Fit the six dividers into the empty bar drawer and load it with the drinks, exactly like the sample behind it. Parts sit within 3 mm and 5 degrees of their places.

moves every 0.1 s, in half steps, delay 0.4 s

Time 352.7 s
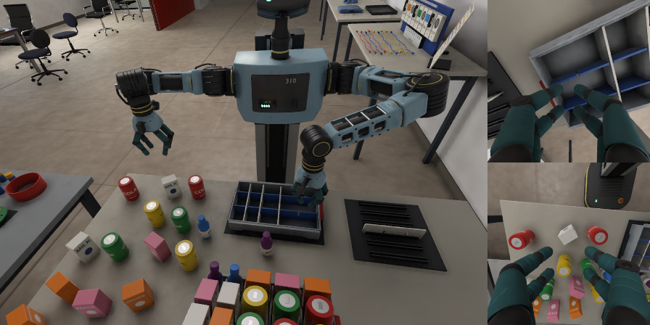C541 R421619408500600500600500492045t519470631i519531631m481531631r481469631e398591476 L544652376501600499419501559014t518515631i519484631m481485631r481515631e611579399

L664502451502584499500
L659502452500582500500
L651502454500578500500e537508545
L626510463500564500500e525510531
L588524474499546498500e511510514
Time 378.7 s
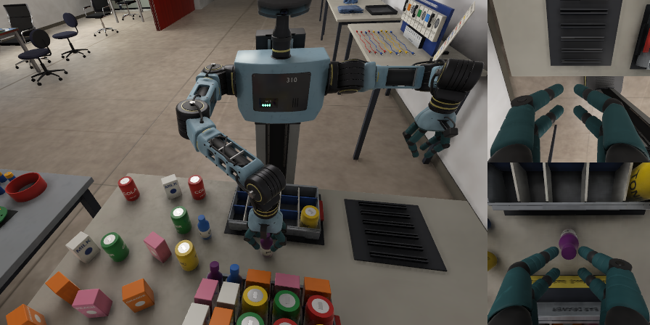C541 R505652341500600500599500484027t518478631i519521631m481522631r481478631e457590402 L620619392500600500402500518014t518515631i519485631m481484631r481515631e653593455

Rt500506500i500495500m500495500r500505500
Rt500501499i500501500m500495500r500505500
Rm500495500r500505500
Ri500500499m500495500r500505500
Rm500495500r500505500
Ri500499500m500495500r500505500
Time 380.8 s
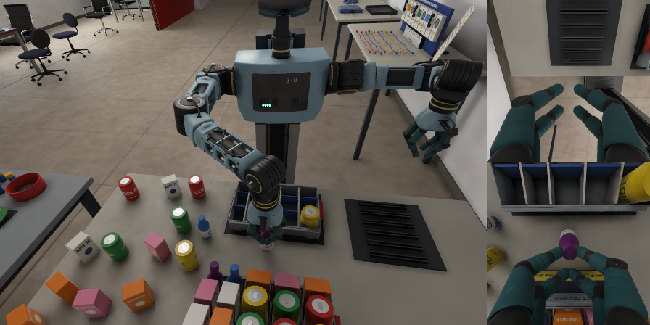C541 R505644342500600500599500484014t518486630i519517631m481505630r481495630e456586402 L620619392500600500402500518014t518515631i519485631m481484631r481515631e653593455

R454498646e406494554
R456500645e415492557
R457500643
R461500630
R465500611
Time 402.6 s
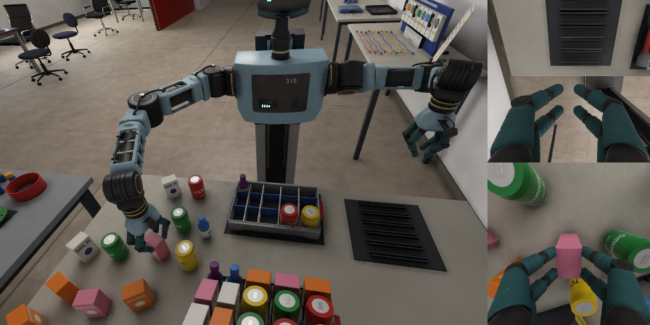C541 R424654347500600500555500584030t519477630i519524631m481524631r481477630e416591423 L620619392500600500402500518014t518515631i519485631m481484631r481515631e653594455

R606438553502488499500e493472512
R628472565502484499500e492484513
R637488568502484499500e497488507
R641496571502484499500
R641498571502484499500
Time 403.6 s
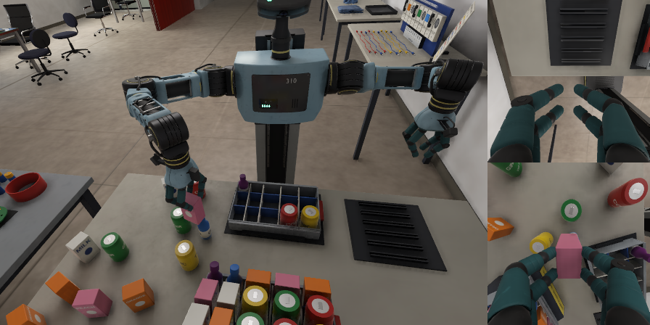C541 R457628362499600499544501590030t519477630i519524631m481523631r481477630e415580426 L620619392500600500402500518014t518515631i519485631m481484631r481515631e653594455

R641498571502484496500e568484451
R641498571502484496500e579484449
R641500571502484499500e589484450
R642500572502482499500e597486451
R638504570501482497500e605490456
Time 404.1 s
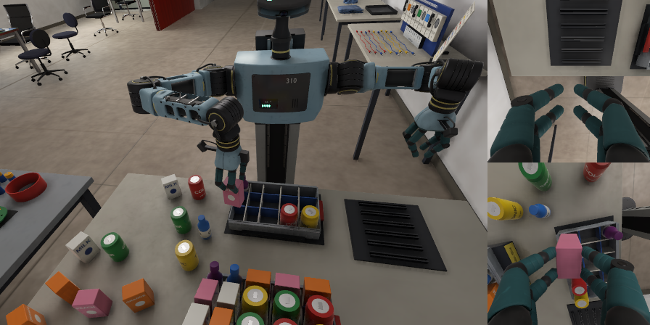C541 R486628376499600500533501594030t519477630i519524631m481523631r481477630e423578418 L620619392500600500402500518014t518515631i519485631m481484631r481515631e653594455

R623520565501484497500e602500463
R602540555501488497500e586512471
R567554538e561520480
R536554522501496497500
R514536510
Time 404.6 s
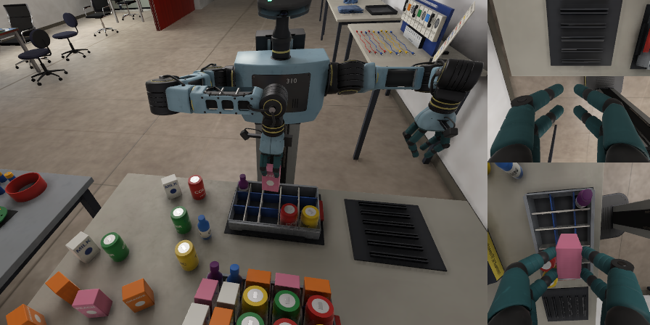C541 R515628389499600500522500598030t519477630i519524631m481523631r481477630e441575408 L620619392500600500402500518014t518515631i519485631m481484631r481515631e653594455

R504518507
hold
hold
hold
hold
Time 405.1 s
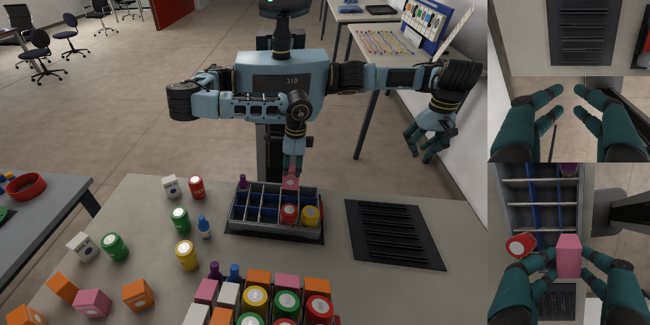C541 R529637396499600500517500599030t519477630i519524631m481523631r481477630e453577404 L620619392500600500402500518014t518515631i519485631m481484631r481515631e653594455

R496512500
R496526500501498497500
R496544500
R497552502
R497556502
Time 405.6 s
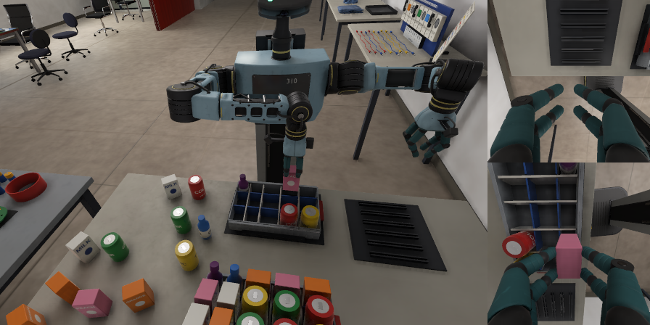C541 R530638397500600500516500599030t519477630i519524631m481523631r481477630e454578404 L620619392500600500402500518014t518515631i519485631m481484631r481515631e653594455

R498556504
R498548504
R498536504
R498520501
hold
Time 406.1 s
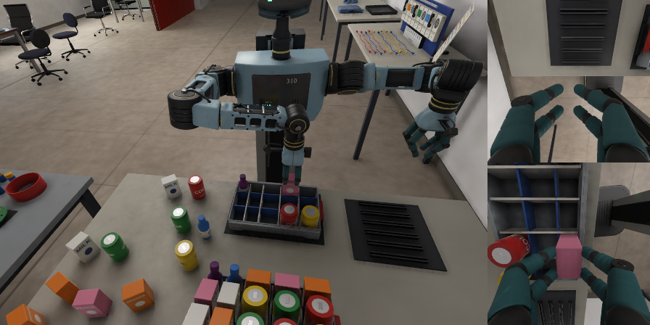C541 R529648396501600501515499599030t519477630i519524631m481523631r481477630e453582403 L620619392500600500402500518014t518515631i519485631m481484631r481515631e653594455

hold
hold
hold
hold
hold
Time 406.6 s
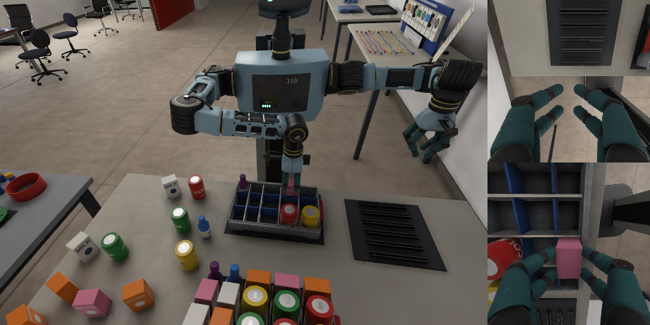C541 R529654396501600501515499599030t519477630i519524631m481523631r481477630e453586403 L620619392500600500402500518014t518515631i519485631m481484631r481515631e653594455

R497498502
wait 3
R498500504t500516495i501473489m501474489r501526490
Rt500506499i500490498m500491498r500509498
Rt500499500i500501500m500501500r500499500
R498500501t500497500i500503500m500503500r500497500
Rt500495500i500505500m500505500r500495500
hold
Rt500498500
Rt500499500i500502500m500502500r500498500
R499496503t500499500
R498480504t500498500e501482502
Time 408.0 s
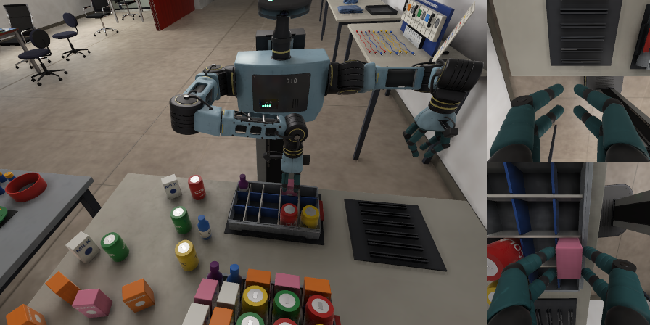C541 R529654396501600501515499599039t519472630i519528631m481528631r481472631e453586403 L620619392500600500402500518014t518515631i519485631m481484631r481515631e653594455

R493462504498504501500
R470446505500518500500
R443442508500538500500t500500501
R408456512501558502500r500499500
R383476514501574502500
R368490517501584502500
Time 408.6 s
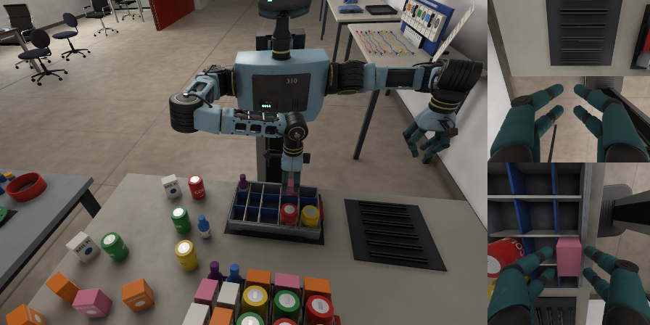C541 R529652397501600500516499599044t519470630i519530631m481530631r481470631e453584403 L620619392500600500402500518014t518515631i519485631m481484631r481515631e653594455

R363498517501588502500e380496568
R363500517501590502500e383498581
R364500519503590501500e391500592
R363500520503590501500
R362500518502590503500
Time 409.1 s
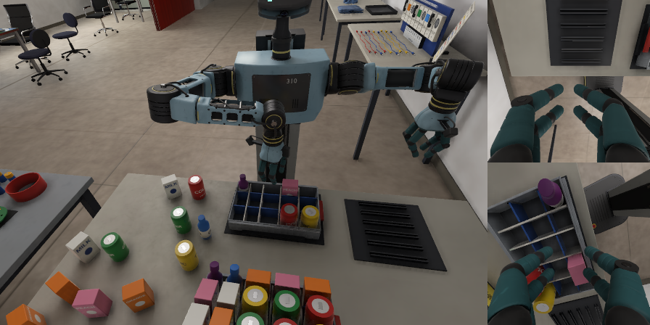C541 R511644398501600500553500585044t519470631i519530631m481530631r481470631e435580410 L620619392500600500402500518014t518515631i519485631m481484631r481515631e653594455

R362500518502590503500
R363500517502590503500
R364500519501590502500
R364500519501590502500
R363500520501590502500
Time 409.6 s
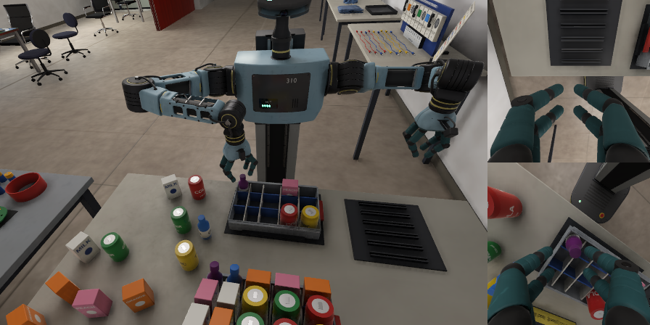C541 R483644402501600500593499536044t519470631i519530631m481530631r481470631e412581430 L620619392500600500402500518014t518515631i519485631m481484631r481515631e653594455

R362500518502590503500
R362500518502590503500
R363500517502588503500
R371500517501584502500
R382502517501578502500e508524571
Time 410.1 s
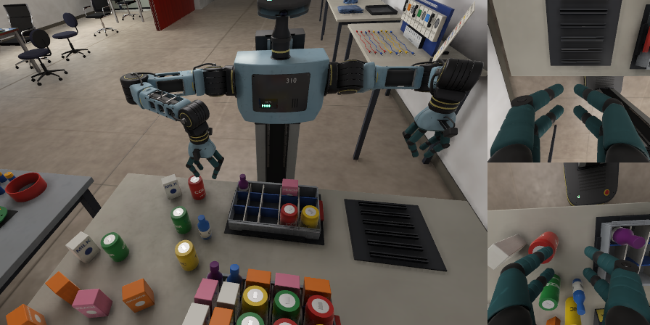C541 R456644405501600500596499473044t519470631i519530631m481530631r481469631e399588457 L620619392500600500402500518014t518515631i519485631m481484631r481515631e653594455

R407508515501562502500e507520551
R433514510500544504500e505514530
R463514505500524504500e503508515
R483508504
hold
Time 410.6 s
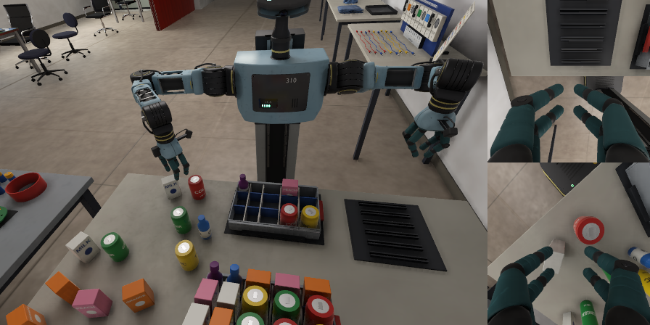C541 R428644408501600500563499423044t519470631i519530631m481530631r481469631e398594478 L620619392500600500402500518014t518515631i519485631m481484631r481515631e653594455

hold
R499498503500500500500
hold
R501506502
R501518502
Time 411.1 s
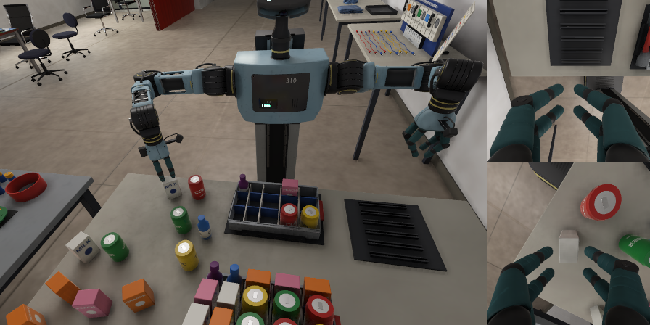C541 R420646409500600500547500412044t519470631i519530631m481530631r481470631e399596482 L620619392500600500402500518014t518515631i519485631m481484631r481515631e653593455

R502532503
R502544503
R502548503499502498500
R502540503
R501526502
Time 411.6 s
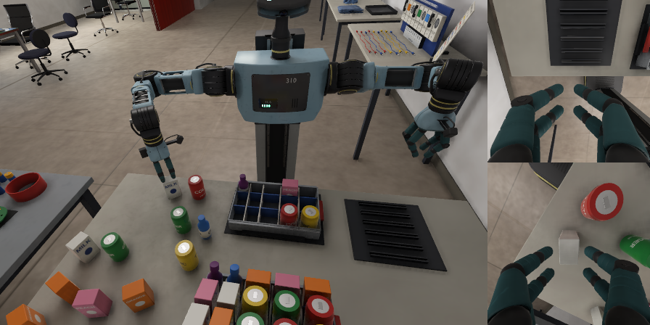C541 R420647409500600501547501412044t519470631i519530631m481530631r481470631e399596482 L620619392500600500402500518014t518515631i519485631m481484631r481515631e653593455

R499512503498500501500
R499504503
hold
hold
hold
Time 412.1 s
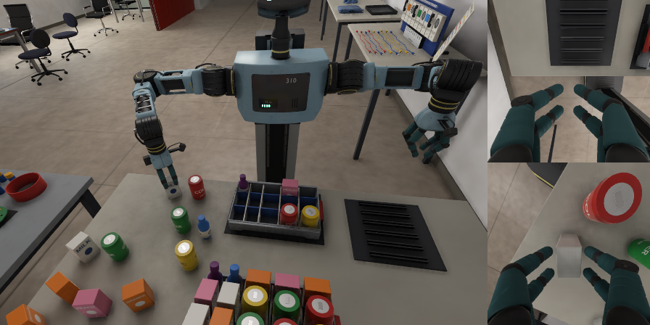C541 R420655409500600500546500411044t519470631i519530631m481530631r481470631e399596483 L620619392500600500402500518014t518515631i519485631m481484631r481515631e653593455

hold
R501498502
R503498501
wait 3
Rt500506500i500495500m500495500r500505500
hold
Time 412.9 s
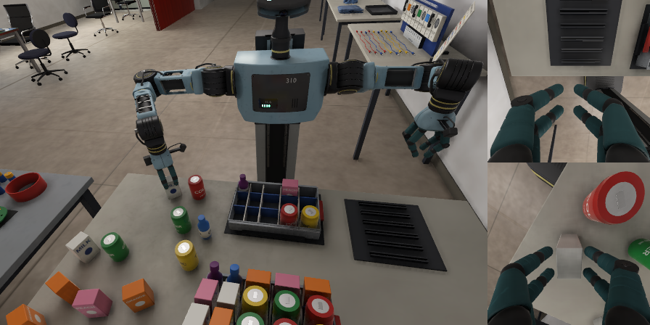C541 R420656409500600500546500411044t519470631i519530631m481530631r481470631e399596483 L620619392500600500402500518014t518515631i519485631m481484631r481515631e653593455

Rt500506500i500495500m500495500
Rt500506500i500495500m500495500r500505500
Rt500500499i500499500m500495500
Rt500502499i500498500m500499500r500501500
Rt500511497i500485496m500486496r500513497
Rt500520493i500472489m500474489r500526490
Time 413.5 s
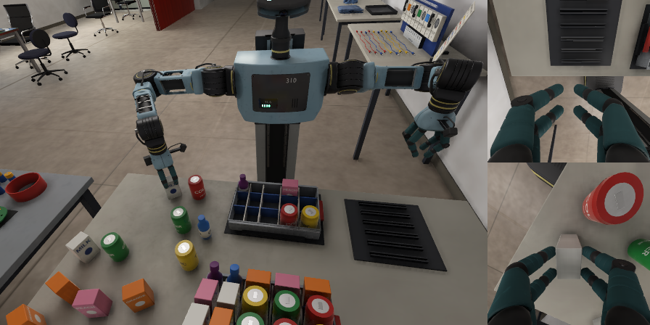C541 R420656409500600500546500411035t519475632i519526631m481526631r481474631e399596483 L620619392500600500402500518014t518515631i519485631m481484631r481515631e653593455

R499496503t500525490i500464483m500465483r500535484
R499480503
R499456503r500533484
R501420502
R504390500500498500500
R526374488500490500500
R550376475502480499500
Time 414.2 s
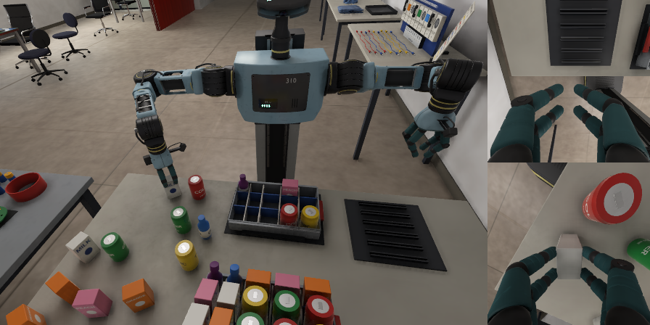C541 R420654409500600500546500411030t519478631i519524631m481524631r481477631e399596483 L620619392500600500402500518014t518515631i519485631m481484631r481515631e653593455

R588410455502464499500
R617448438502452499500
R639480427500442500500e512446361
R646494424500440500500
R648498423500438500500
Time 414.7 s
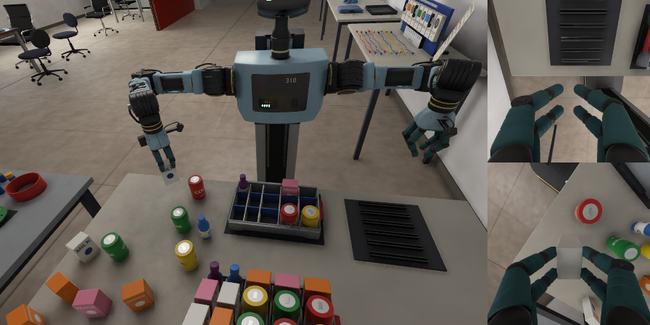C541 R425632407500600500552500415030t519478631i519524631m481524631r481477631e398593479 L620619392500600500402500518014t518515631i519485631m481484631r481515631e653593455

R649498425499438498500
R648498423499438498500
R646502424499440498500e586464368
R635520432499444498500
R617538441496452498500
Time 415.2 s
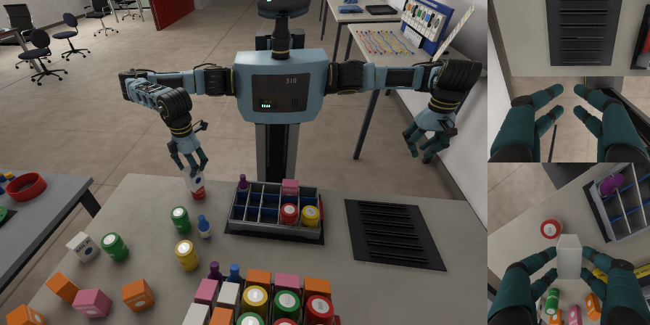C541 R453628391499600501582501442030t519478631i519524631m481524631r481477631e401583450 L620619392500600500402500518014t518515631i519485631m481484631r481515631e653594455

R579552461496468498500
R545554481496482498500
R516540495
R503522501499496498500
hold
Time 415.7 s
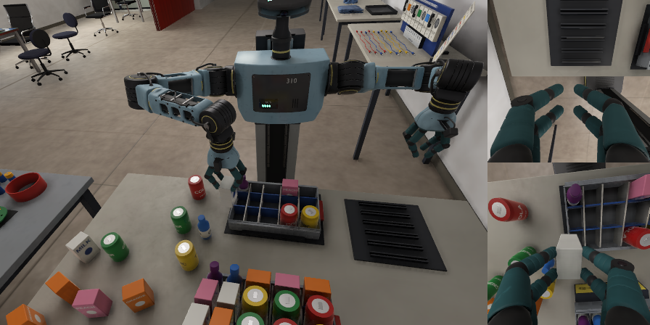C541 R480632376499600501598501478030t519478631i519524631m481524631r481477631e418577424 L620620392500600500402500518014t518515631i519485631m481484631r481515631e653594455

hold
hold
R499504503497498499500
R498510504
R498522504497498499500
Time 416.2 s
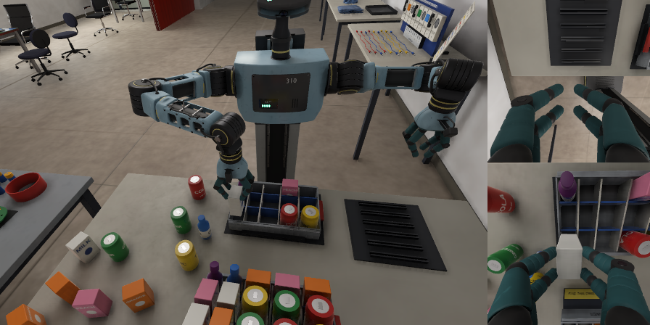C541 R484638375500600500599501484030t519478631i519524631m481524631r481477631e422580419 L620619392500600500402500518014t518515631i519485631m481484631r481515631e653594455

R498530504497498499500
R498538504
R499540503
R498546504
R498550504e502514496
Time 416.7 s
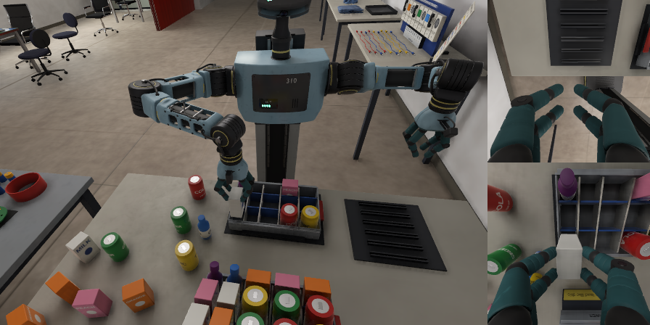C541 R484641375500600499599500485030t519478631i519524631m481524631r481477631e422580419 L620619392500600500402500518014t518515631i519485631m481484631r481515631e653594455

R498546504
R498536504
R498520504
hold
Rt500522491i500464482
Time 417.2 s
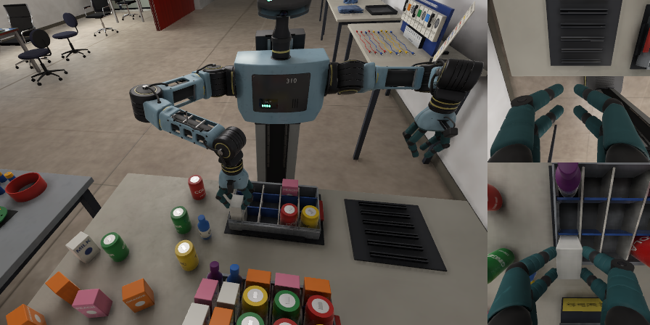C541 R484650375500600498599500485030t519478631i519524631m481524631r481477631e421584419 L620619392500600500402500518014t518515631i519485631m481484631r481515631e653594455

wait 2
R498500501t500512497i500481494m500481494r500518494
Rt500501500i500501500m500501500r500501500
Rt500498500i500502500m500502500r500498500
Rt500496500i500504500m500504500r500496500
hold
